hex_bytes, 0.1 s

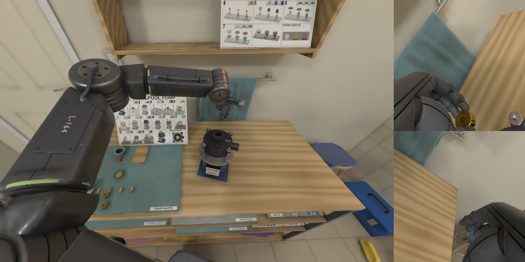R 477 231 146, 0 100 0, 31 0 95, 81, tips 13 -10 103, 18 89 104, 3 90 105, -11 90 102, -24 88 86. L 114 336 461, -1 100 0, -44 0 -90, 17, tips 14 -25 105, 20 -55 105, 6 -54 105, -9 -36 47, -18 -35 43. Base. Head 18 42. Camera 614, 0 67 74, 100 0 0

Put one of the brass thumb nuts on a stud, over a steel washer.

80080080080080080000080080080080080080080080080080080080080080080085681B8477FB8047BFF64800800800800800800800800800800800800800800800800800800800800
